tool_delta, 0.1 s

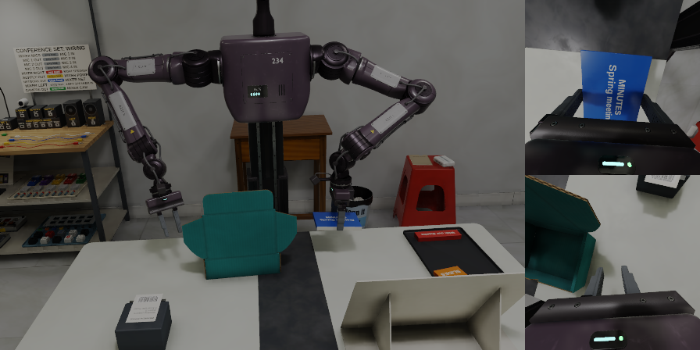R -321 699 1250, 22 92 -32, -91 8 -41, 32. L 220 712 1315, -6 100 -1, -2 0 100, 104. Base. Camera 846, -2 38 92, 100 4 0

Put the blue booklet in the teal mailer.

R500500500500500500500 L558510500500502499490 B500500500
